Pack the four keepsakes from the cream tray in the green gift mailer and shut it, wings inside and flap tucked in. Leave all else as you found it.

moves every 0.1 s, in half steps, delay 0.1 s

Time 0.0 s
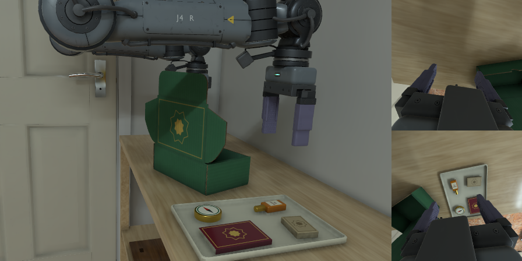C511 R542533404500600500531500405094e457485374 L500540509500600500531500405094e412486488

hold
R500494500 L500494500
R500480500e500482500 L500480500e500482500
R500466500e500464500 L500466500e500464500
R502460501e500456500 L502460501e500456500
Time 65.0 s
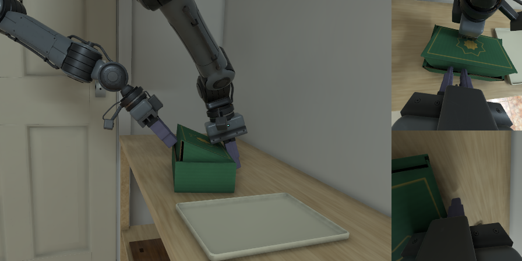C511 R529565459535594504593465509000e483466385 L487550457568573507510500401020e372473476

R502514496501500494500 L494498499
hold
hold
hold
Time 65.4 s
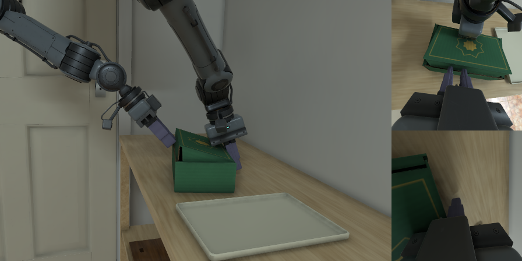C511 R530565459536593504593464509000e483466385 L486550457568573507510500401020e371473476

hold
hold
hold
L496500498
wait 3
R495486496 L489484500501500503500
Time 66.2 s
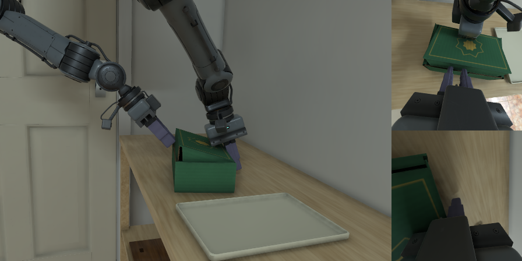C511 R530565459536593504593464509000e483466386 L486550457568573507510500401020e371473476

R490460493499500497500 L483464499499500506500
R492438479500500500500 L503446497498500514500
R500426461499500502540 L536438503498500519500
R508430436500500504540 L564460504497500516500
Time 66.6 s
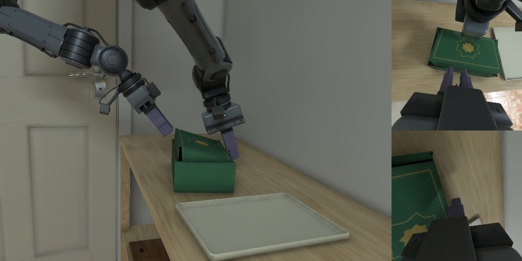C511 R528553454535593504593464509000e483466374 L487539458561579506510500400020e371473473

R508438421499500508540 L569494506500500511500
R510444413498500510540 L542524503
R511444413499500508540 L508542501
R507446414499500508540e463508460 L491548500
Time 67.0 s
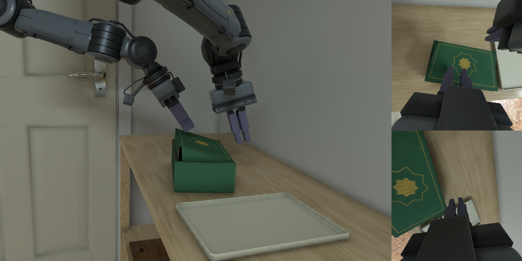C511 R530540436530595503595470510023e476468359 L497543458557582506510500400020e382475472

R506450420498500510540e463512480 L491542500
R511460435499502508540 L496538500
R506474455499502506540 L496532500
R501486477498500504527 L496520500
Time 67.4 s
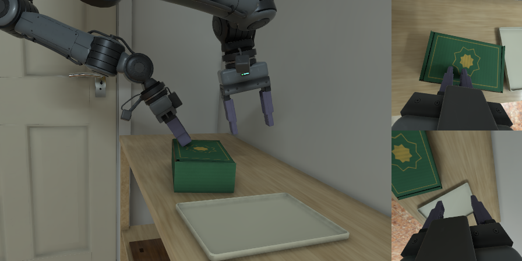C511 R531531422524597503597476509081e469470356 L496551458557582506510500400020e383475472

R500496491
hold
hold
hold
R500500500 L492482503499500502540
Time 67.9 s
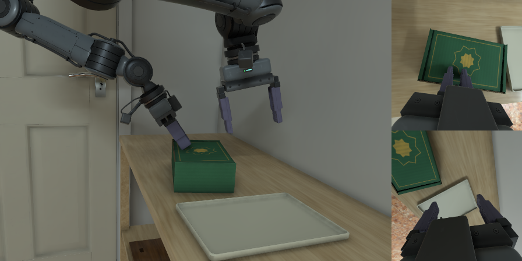C511 R531531421524597502597476510094e469470357 L496551458558582506510500400020e383475472

L486458507499500502540
L478440525500500500540
L469434547500500500540
L461434559500500500540
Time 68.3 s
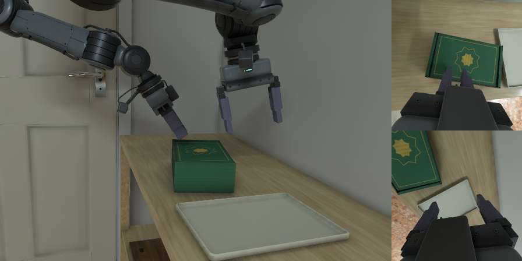C511 R531530420524597502597476510094e469470357 L492542462557582505510500400038e374474475

L464438558500500500540
L472452545500500500534
L482468531
L491484516
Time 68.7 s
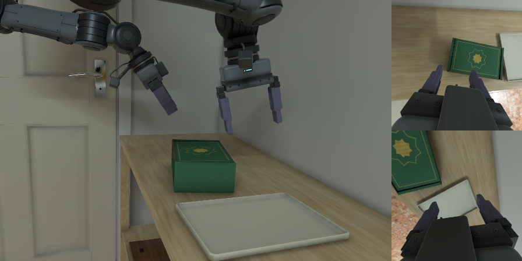C511 R531531421524597502597476510094e469470357 L484530473557582505510500400080e365472480

L498494506
hold
hold
hold
hold
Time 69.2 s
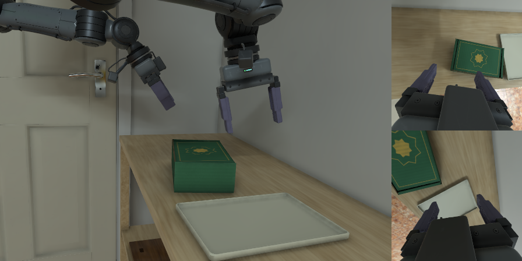C511 R531530421524597502597476510094e469470357 L484528475557582505510500400093e365472481

hold
hold
L502502501
hold
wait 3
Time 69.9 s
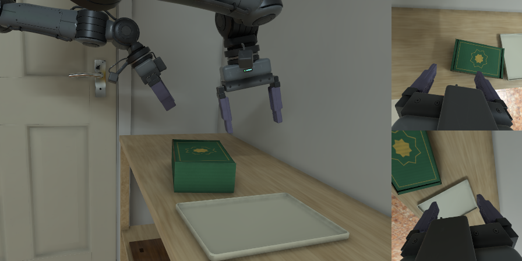C511 R531531421524597502597476510094e469470357 L484528475557582505510500400093e365472481

hold
hold
hold
hold
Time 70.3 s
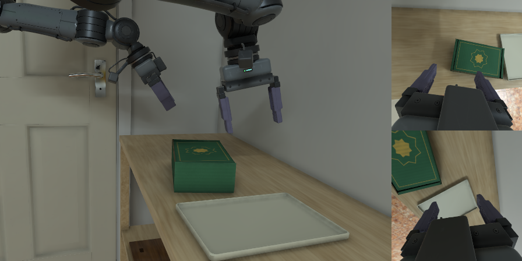C511 R531531421524597502597476510094e469470357 L484528475557582505510500400093e365472481

hold
hold
hold
hold
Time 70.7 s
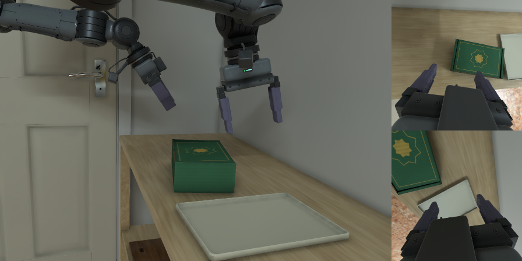C511 R531531421524597502597476510094e469470357 L484528475557582505510500400093e365472481

done
